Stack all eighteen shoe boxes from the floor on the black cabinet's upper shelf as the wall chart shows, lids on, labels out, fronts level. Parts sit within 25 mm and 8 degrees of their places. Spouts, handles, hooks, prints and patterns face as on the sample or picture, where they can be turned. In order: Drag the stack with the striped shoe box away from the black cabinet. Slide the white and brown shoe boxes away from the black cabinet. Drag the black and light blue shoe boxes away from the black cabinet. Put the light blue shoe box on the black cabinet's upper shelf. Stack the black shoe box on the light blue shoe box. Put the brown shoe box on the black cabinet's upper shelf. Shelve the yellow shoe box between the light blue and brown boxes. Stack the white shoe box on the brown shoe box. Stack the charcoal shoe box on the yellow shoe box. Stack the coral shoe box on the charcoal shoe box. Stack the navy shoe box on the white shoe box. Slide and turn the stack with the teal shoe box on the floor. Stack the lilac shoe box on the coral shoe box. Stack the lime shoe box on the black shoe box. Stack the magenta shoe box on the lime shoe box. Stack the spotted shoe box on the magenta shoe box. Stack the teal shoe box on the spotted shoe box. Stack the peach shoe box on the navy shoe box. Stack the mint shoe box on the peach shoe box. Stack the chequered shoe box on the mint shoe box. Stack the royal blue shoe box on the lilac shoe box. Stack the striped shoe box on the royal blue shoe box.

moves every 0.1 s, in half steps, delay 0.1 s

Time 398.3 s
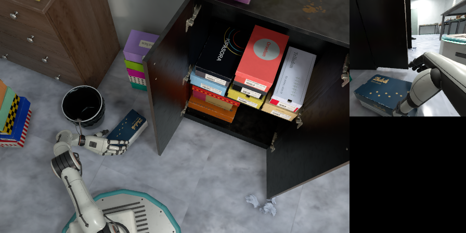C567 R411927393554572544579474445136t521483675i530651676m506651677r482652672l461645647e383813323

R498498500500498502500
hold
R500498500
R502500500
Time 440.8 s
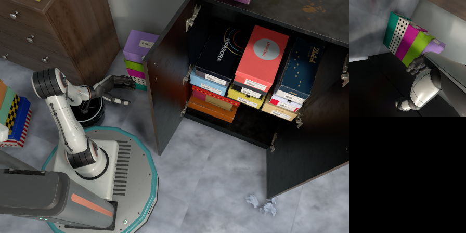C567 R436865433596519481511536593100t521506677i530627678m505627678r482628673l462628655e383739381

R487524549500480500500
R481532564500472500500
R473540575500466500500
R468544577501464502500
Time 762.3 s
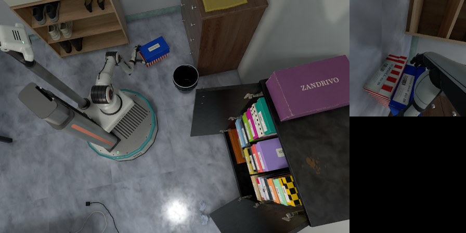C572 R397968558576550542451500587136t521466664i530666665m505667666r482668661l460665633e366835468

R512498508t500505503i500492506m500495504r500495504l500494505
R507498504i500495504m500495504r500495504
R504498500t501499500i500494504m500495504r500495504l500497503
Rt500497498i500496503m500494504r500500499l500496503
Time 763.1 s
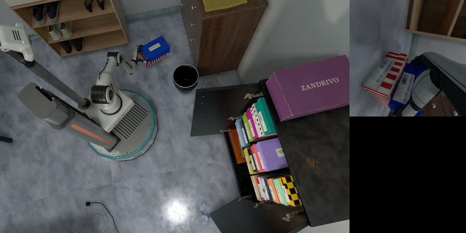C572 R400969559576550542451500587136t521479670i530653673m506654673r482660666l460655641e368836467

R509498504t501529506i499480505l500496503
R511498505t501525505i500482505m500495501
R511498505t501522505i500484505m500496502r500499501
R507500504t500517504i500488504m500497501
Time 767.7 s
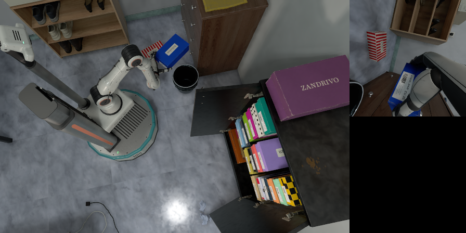C572 R455886485561546565427499569136t522483674i531654673m506653675r483659666l461649645e427750415

R509460402501494498500
R503460399501494498500
R494462399499492497500
R490462399499492497500
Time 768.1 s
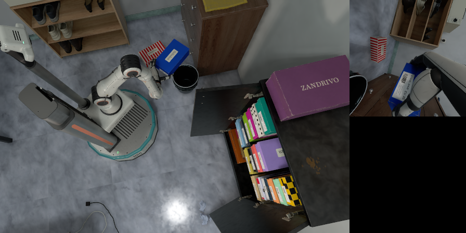C572 R456877464556545570423499563136t523483674i531654673m506653675r483659666l461649645e427743396

R483464400499492497500
R477466402498492499500
R473468402500492500500
R467468405500492500500
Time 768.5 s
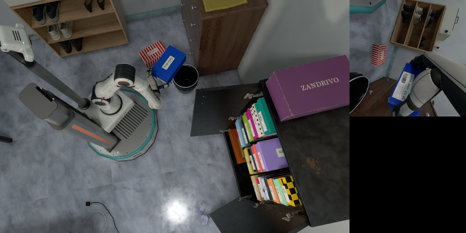C572 R452869442551544574418500557136t523483674i531654673m506653675r483659666l461649645e421737380

R461470407498492499500
R456470409498494499500
R452472416498494499500
R455476429500494500500
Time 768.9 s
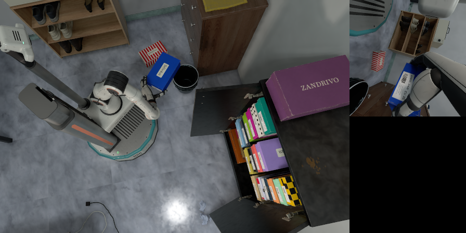C572 R443862421546544577414499552136t523483674i531654673m506653675r483659666l461649645e412732367

R465482445500494500500t493526502m501488501r501490504
R474488463
R485494481498496499500
hold
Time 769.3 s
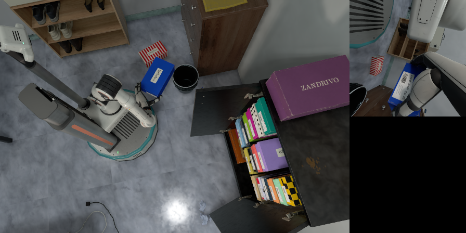C572 R434858409544543579413499549136t523484674i531654673m506653675r483659666l461649645e405729362

hold
hold
hold
hold
R503500499
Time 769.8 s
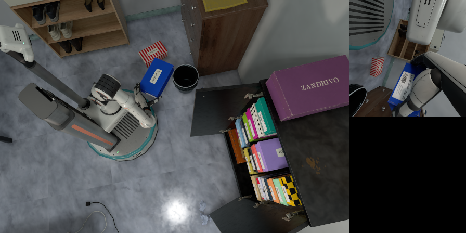C572 R434858409543544579412500547136t523484674i531654673m506653675r483659666l461649645e404729362

R503502499
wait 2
Ri499468507r501489504
hold
B498498497
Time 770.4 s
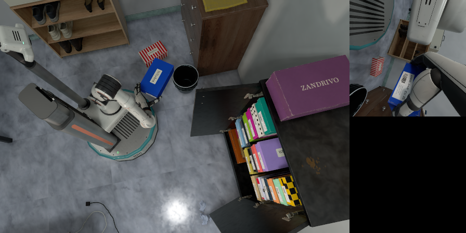C572 R434859408543544579412500547136t523484674i531654673m506653675r483659666l461649645e405729362

B493492487
B484485472
B475478459
R499498497503500499500 B468472447
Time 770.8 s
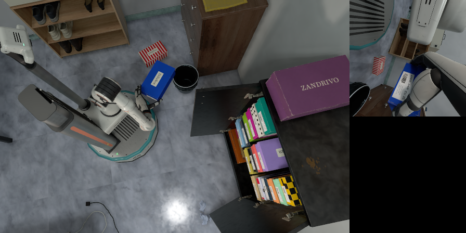C572 R436859401546544577414500551136t523484674i531654673m507653675r483659666l461649645e405729355

B463467438
B459464431
B457463428
B456463427
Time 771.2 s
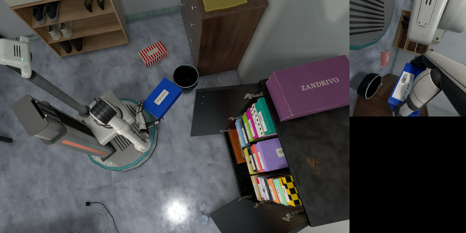C572 R440859365559544568425500566136t523484674i531654673m507653675r483659666l461649645e401730326

B459465431
B463469438
B469473446
B476479459
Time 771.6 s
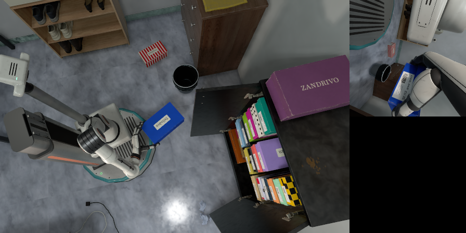C572 R437859324572543554440500580136t523484674i531654673m507653675r483659666l461649645e391730293

B485486473
B493493487
B504497491
B516497481
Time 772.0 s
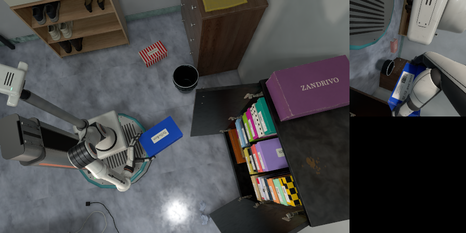C572 R432859306577543548447500585136t523484674i531654673m507653675r483659666l461649645e384730280

R502500502 B528493465
B538488451
B546485440
B551483433
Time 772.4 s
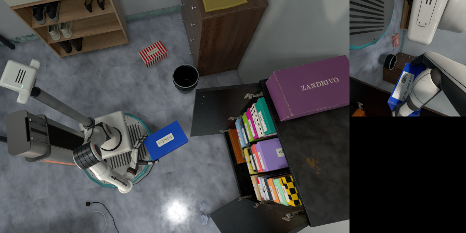C572 R442859300581543540456500590136t523484674i531654673m507653675r483659666l461649645e391730278

B553483431
B552483432
B547485437
B539488447
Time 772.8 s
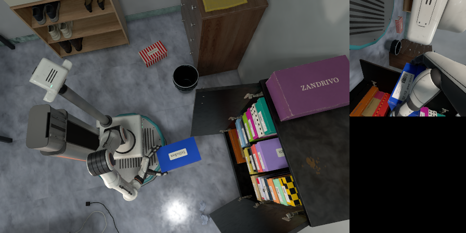C572 R461859281587544522475500597136t523484674i531654673m507653675r483659666l461649645e407730270

B529491461
B518495476
hold
hold
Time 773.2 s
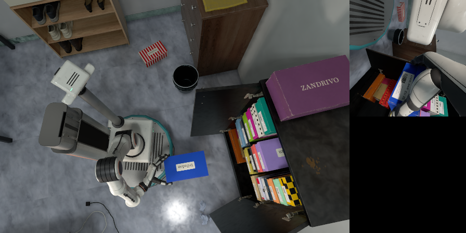C572 R470859267589544511487500599136t523484674i531654673m507653675r483659666l461649645e415730264

hold
hold
hold
R510484497
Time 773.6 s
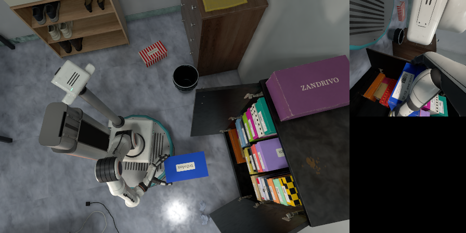C572 R470859267589544511488500599136t523484674i531654673m507653675r483659666l461649645e415730264

R519468492
R530450488
R538434486499498498500
R547422486
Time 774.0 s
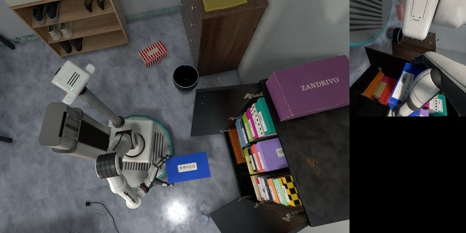C572 R474853266589544511488500599136t523484674i531654673m507653675r483659666l461649645e416726270

R552414486501498497500
R556410486
R558410490502496495500
R560412493
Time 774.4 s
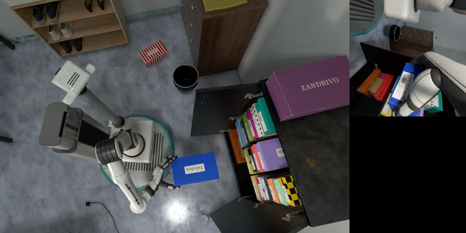C572 R485835263588546512487500599136t523484674i531654673m507653675r483659666l461649644e417721284

R558414494500498496500
R559414496500498496500
R561412499
R562414501502496495500
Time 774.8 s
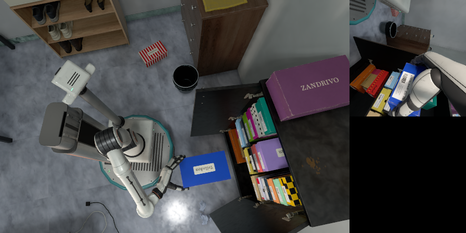C572 R498816261588546514485500599136t523484674i531654673m507653675r483659666l461649644e416718294

R561416504
R562416506t494526502i498468507m500487502r501490504
R564414509500498496500
R563414512
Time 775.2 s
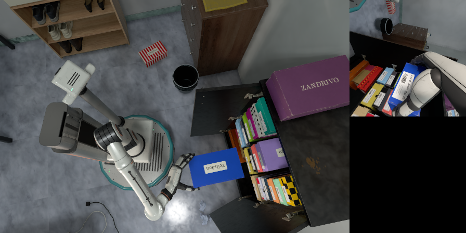C572 R511798262588545515483500599136t523484674i531654673m507653675r483659666l461649644e415718299

R561418513500498496500
R555424514
R549432515502498495500
R539446513
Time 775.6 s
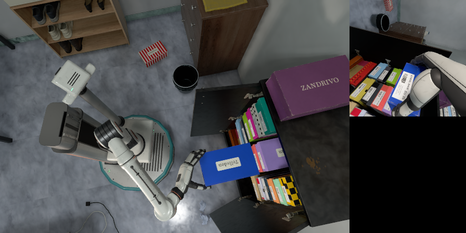C572 R524780265588545516482500598136t523484674i531654673m506653676r483659666l461649645e416717301

R528462510
R514480504
R503494501501500497500
hold
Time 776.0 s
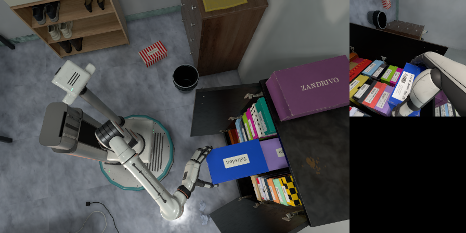C572 R531771267588544517481500598136t523484674i531654673m506653676r483659666l461649645e417718300

R498498501
hold
hold
R496498500
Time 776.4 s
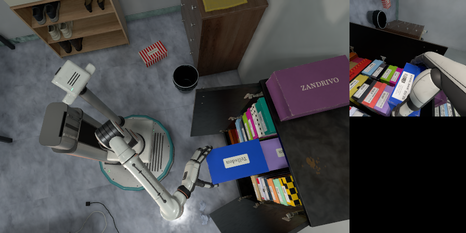C572 R531771267588544517481500598136t523484674i531654673m506653676r483659666l461649645e417718300

hold
hold
hold
R505498502t492526502r502490504l501500500
R515498503
